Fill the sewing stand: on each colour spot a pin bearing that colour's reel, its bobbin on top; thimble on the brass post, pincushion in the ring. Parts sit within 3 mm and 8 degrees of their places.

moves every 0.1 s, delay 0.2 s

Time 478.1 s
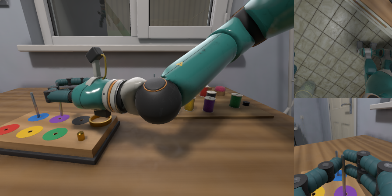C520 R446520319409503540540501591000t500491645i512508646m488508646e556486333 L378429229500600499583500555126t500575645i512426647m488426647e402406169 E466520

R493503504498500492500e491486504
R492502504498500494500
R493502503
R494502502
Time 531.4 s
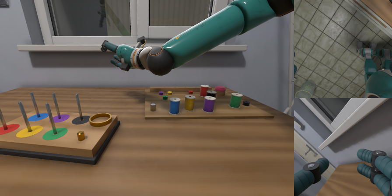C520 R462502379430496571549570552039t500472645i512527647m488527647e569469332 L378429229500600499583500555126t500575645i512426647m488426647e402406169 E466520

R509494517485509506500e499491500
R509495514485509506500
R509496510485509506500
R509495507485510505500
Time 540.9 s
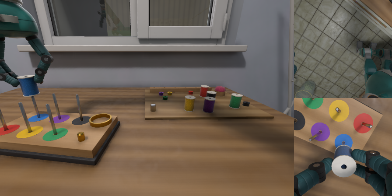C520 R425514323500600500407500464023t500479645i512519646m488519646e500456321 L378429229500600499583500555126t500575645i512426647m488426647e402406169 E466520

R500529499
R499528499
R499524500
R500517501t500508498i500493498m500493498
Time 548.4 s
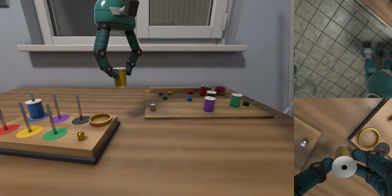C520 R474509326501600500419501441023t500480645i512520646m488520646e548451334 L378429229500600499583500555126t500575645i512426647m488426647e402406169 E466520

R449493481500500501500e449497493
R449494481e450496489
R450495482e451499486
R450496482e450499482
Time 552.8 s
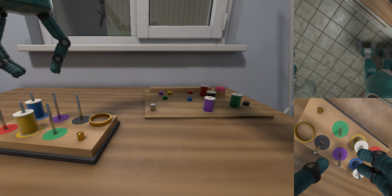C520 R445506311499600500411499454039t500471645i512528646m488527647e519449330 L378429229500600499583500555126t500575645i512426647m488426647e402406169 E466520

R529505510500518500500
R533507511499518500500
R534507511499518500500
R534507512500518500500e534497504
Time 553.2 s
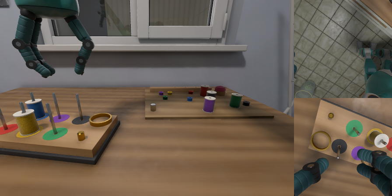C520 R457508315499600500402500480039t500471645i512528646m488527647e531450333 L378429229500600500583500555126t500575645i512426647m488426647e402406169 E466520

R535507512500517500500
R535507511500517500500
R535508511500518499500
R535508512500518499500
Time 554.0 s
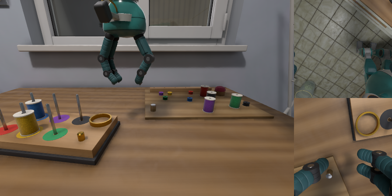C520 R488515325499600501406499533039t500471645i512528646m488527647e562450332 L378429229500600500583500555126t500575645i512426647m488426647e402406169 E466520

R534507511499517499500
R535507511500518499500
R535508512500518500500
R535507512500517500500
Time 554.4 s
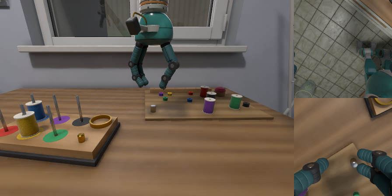C520 R512518329500600500417500556039t500471645i512528646m488527647e586449329 L389429226500600499582500557126t500575645i512426647m488426647e414405166 E466520

R535507511500517500500
R534507511500518500500
R535507512500518499500
R535507512500518499500
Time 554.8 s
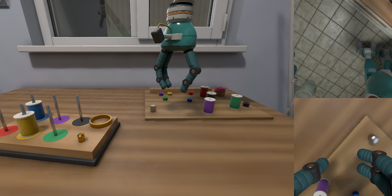C520 R527521335499600500435500576039t500471645i512528646m488527647e600448321 L389429226500600500582500557126t500575645i512426647m488426647e414405166 E466520

R535507512500518500500
R535507511501517500500
R533507510501516500500
R530506510500516500500
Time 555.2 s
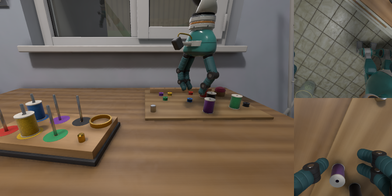C520 R542524340500600500457500590039t500471645i512528646m488527647e609446313 L389429226500600500582500557126t500575645i512426647m488426647e414405166 E466520

R526505509500514500500
R522505507500511499500
R513503504500506499500
R504501502500502500500
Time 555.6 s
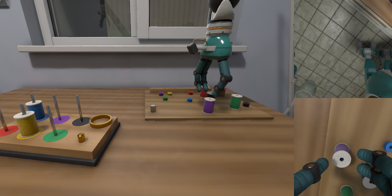C520 R553527344500600500477500597039t500471645i512528646m488527647e614444307 L389429226500600500582500557126t500575645i512426647m488426647e414405166 E466520

hold
R500500500
R500501499
R497508497
R495516494
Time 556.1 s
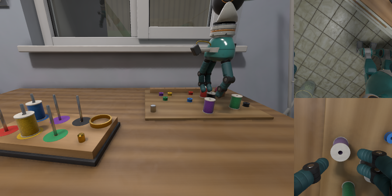C520 R555527345500600500479500598039t500471645i512528646m488527647e615444307 L389429226500600499582500557126t500575645i512426647m488426647e414405166 E466520

R496518495
R498516499
R499510500
hold
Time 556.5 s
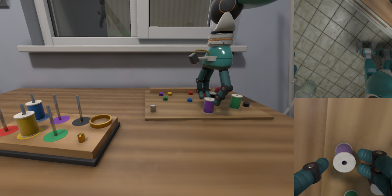C520 R553534343500600500479500598039t500471645i512528646m488527647e613445309 L389429226500600499582500557126t500575645i512426647m488426647e414405166 E466520

hold
Rt500503500i500497500m500497500
Rt500504500i500495500m500495500
Rt500504500
Rt500504500i500495500m500495500
Rt500504500i500495500m500495500
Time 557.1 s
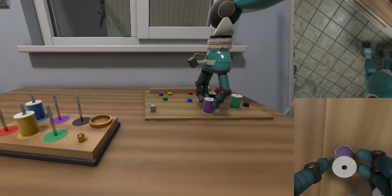C520 R553535343500600500479500598033t500474645i512525646m488524647e613446310 L389429226500600499582500557126t500575645i512426647m488426647e414405166 E466520

Rt500504500m500495500
Rt500499500i500495500m500499500
Ri500495500
Rt500501500i500500499m500499500
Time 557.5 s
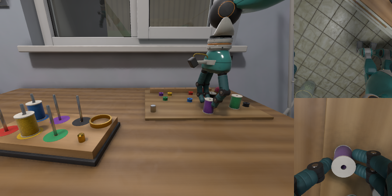C520 R553535343500600500479500598026t500477645i512520646m488520647e613445310 L389429226500600499582500557126t500575645i512426647m488426647e414405166 E466520

Rt500507499i500499499m500495499
R499498500t500509498i500498499m500494498
R495487499t500506498m500495498
R487476497t500506498i500496499m500494498
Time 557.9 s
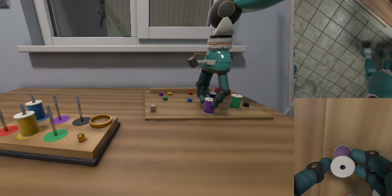C520 R553535343500600500479500598025t500478645i512519646m488520647e613445310 L389429226500600499582500557126t500575645i512426647m488426647e414405166 E466520

R471474494t500507498i500495499m500493498
R457478492500500500500
R450483491
R447486490e467504528
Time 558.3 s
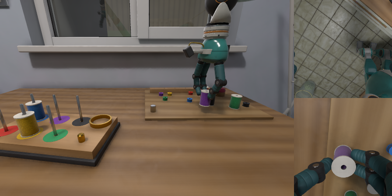C520 R544525341500600500479500598024t500478645i512519646m488520647e609446314 L389428226500600499582500557126t500575645i512426647m488426647e414405166 E466520

R447488490
R447489490
R447491489500500501500t500508498i500494498m500493498
R447491490
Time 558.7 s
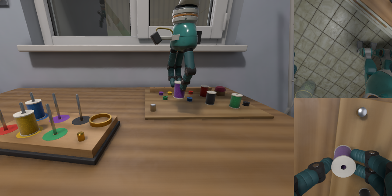C520 R513520336501600500481500598024t500478645i512518646m488520647e583449324 L378429229500600499583500555126t500575645i512426647m488426647e402406169 E466520

R447491490t500508497m500492498
R447491489e449501514
R447492489t500509497e448498510
R447491490e449499506
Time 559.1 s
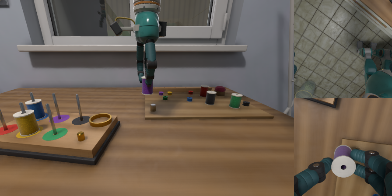C520 R490516332500600500480500598023t500479645i512518646m488519647e562450333 L378429229500600499583500555126t500575645i512426647m488426647e402406169 E466520

R448491490e448499502
R448491490e449498498
R448491490500500501500
R451492490i500493498m500491497
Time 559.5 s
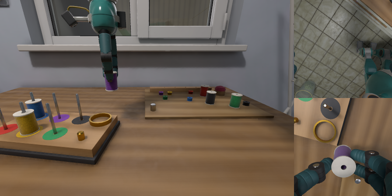C520 R467511328500600500480500598023t500479645i512518646m488519647e538449334 L378429229500600499583500555126t500575645i512426647m488426647e402406169 E466520

R459493492t500510497
R470495494
R485497497
R495499499
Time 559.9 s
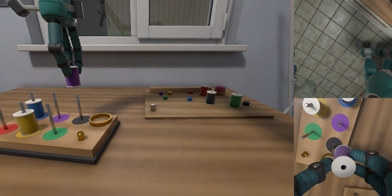C520 R447508324500600500480500598023t500479645i512518646m488519647e521449330 L378429229500600499583500555126t500575645i512426647m488426647e402406169 E466520

hold
hold
R493504497
R486508494
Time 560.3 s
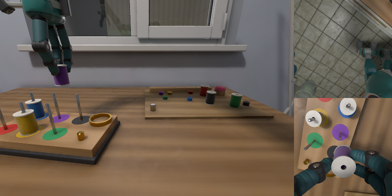C520 R445508323500600500480500598023t500479645i512518646m488519647e520449330 L378429229500600499583500555126t500575645i512426647m488426647e402406169 E466520

R486509494
R491509496
R496508498
R499507500
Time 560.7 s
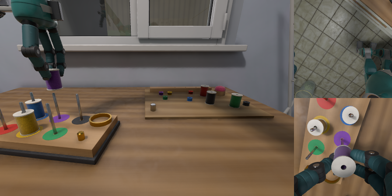C520 R440511321500600500480500598023t500479645i512518646m488519647e515452329 L378429229500600499583500555126t500575645i512426647m488426647e402406169 E466520

R500504501
hold
hold
R501511499e498502500
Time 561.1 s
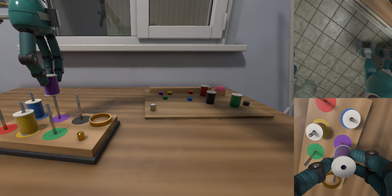C520 R439513321500600500480500598023t500479645i512518646m488519647e514453329 L378429229500600499583500555126t500575645i512426647m488426647e402406169 E466520

R501522499e499508501
R500529500501500500500e498512501
R500529500
R500524499
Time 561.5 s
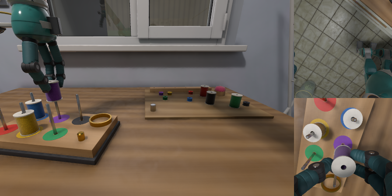C520 R439519321500600500481500598023t500479645i512518646m488519647e514456329 L378429229500600499583500555126t500575645i512426647m488426647e402406169 E466520

R500516499t500508498i500495498m500493498
R500509500t500503499i500498499m500498499
R500504500t500499500i500501500m500501500
Rt500498500i500502500m500502500
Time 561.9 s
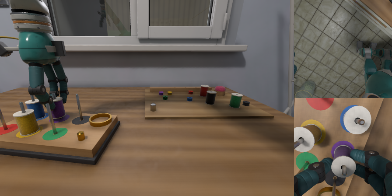C520 R439528321500600501480499598023t500478645i512518646m488519647e513460329 L378429229500600499583500555126t500575645i512426647m488426647e402406169 E466520

Rt500497500i500503500m500503500
Rt500496500i500504500m500504500
Rt500495500i500507500m500506500
Rt500497500
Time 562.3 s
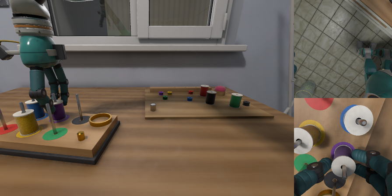C520 R439529321500600501480499598029t500476645i512521646m488522647e513460329 L378429229500600499583500555126t500575645i512426647m488426647e402406169 E466520

R501498501m500503500
R504486502
R509472503
R521468507
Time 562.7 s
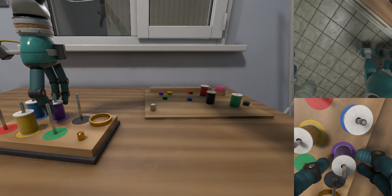C520 R440528321500600501481499598038t500472645i512527646m488527647e514459329 L378429229500600499583500555126t500575645i512426647m488426647e402406169 E466520

R535472512
R545481516500499499500e544486510
R548490517500497499500e547489508
R550498517500497499500e551494506
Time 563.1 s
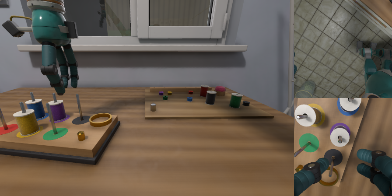C520 R451516325499600501480498598038t500472645i512527646m488527647e529452333 L378429229500600500583500555126t500575645i512426647m488426647e402406169 E466520

R551503517499497499500e550498503
R550506517499497499500
R550507517
R551508517500498500500
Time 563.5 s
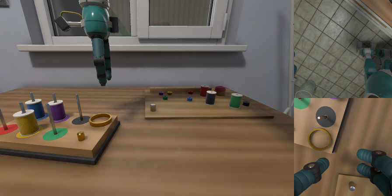C520 R473515332500600501476499597038t500472645i512527646m488527647e551450334 L378429229500600500583500555126t500575645i512426647m488426647e402406168 E466520

R551507518500497500500
R550507517
R550507517500498499500
R550507517500498499500
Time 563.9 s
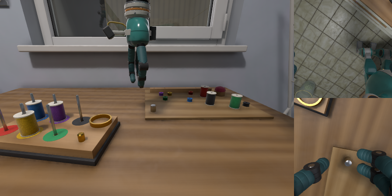C520 R495519340499600501472499596038t500472645i512527646m488527647e572451330 L378429229500600499583500555126t500575645i512426647m488426647e402406168 E466520

R550507517499498499500
R551507517499498499500
R551507517500498500500
R551507517500497500500
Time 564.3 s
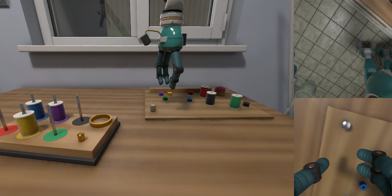C520 R517522347500600500470500595038t500472645i512527646m488527647e589450321 L378429229500600500583500555126t500575645i512426647m488426647e402406168 E466520

R550507517500497499500
R549507517500498499500
R547506516500498499500
R539505513
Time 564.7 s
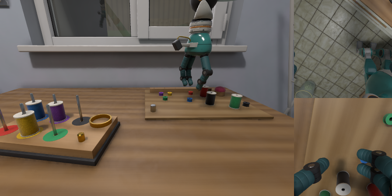C520 R539525354500600500466500594038t500472645i512527646m488527647e600448312 L378429229500600500583500555126t500575645i512426647m488426647e402406168 E466520

R529504509500499500500
R516502505
hold
hold
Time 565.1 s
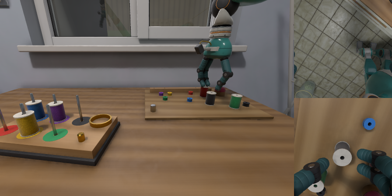C520 R554527359500600500464500593038t500472645i512527646m488527647e604446307 L378429229500600500583500555126t500575645i512426647m488426647e402406168 E466520

hold
R496509498
R493518496
R495520497
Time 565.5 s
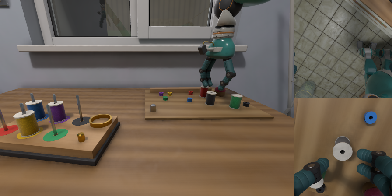C520 R554528359500600500464500593038t500472645i512527646m488527647e603446308 L378429229500600499583500555126t500575645i512426647m488426647e402406168 E466520

R498516499
R500509500
hold
hold
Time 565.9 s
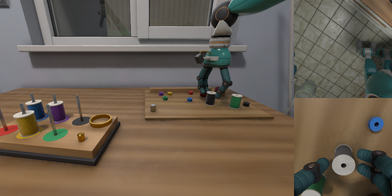C520 R552535358500600500464500593038t500472645i512527646m488527647e602448310 L378429229500600499583500555126t500575645i512426647m488426647e402406168 E466520

hold
Rt500505500i500495500m500494500
hold
Rt500505500m500494500
Rt500505500i500495500m500494500
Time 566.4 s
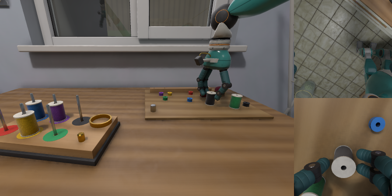C520 R553536358500600500464500593032t500475645i512524646m488524647e602448310 L378429229500600499583500555126t500575645i512426647m488426647e402406168 E466520

Rt500505500m500494500
Rt500499500i500496500m500499499
Rt500499499i500495500m500500499
hold
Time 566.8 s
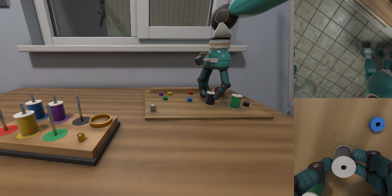C520 R553536358500600500464500593026t500478646i512520646m488521647e602448310 L378429229500600499583500555126t500575645i512426647m488426647e402406168 E466520

Rt500502500i500501500m500498500
Rt500507499i500499499m500495499
R499498500t500510497i500496498m500493498
R495487498t500509497i500494498
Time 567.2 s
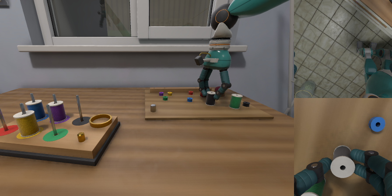C520 R553536358500600500464500593025t500477646i512519647m488520647e602448310 L378429229500600499583500555126t500575645i512426647m488426647e402406168 E466520

R488476495m500493498
R473474490t500507498
R459478485
R452483482
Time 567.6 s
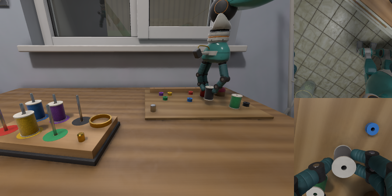C520 R547527356500600500464500593024t500479645i512519646m488520647e602447310 L378429229500600499583500555126t500575645i512426647m488426647e402406168 E466520

R450486481
R450489481
R450490481e472505522
R450491481e467503522
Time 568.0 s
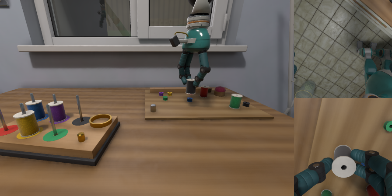C520 R526521348501600500464500593023t500479645i512518646m488520647e593450318 L378429229500600499583500555126t500575645i512426647m488426647e402406168 E466520

R450491481500500501500
R449492481
R449491481
R450491480
